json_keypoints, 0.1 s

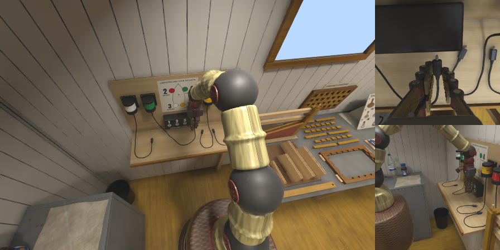R 648 13 112, 2 -1 -100, -2 -100 0, 16. Camera 54 177 876, 62 -12 -77, -19 -98 0
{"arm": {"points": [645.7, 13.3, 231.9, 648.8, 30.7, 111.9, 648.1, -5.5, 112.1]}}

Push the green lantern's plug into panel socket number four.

{"arm": {"points": [650.8, 13.7, 231.9, 654.0, 26.7, 111.8, 653.5, -0.5, 112.0]}}
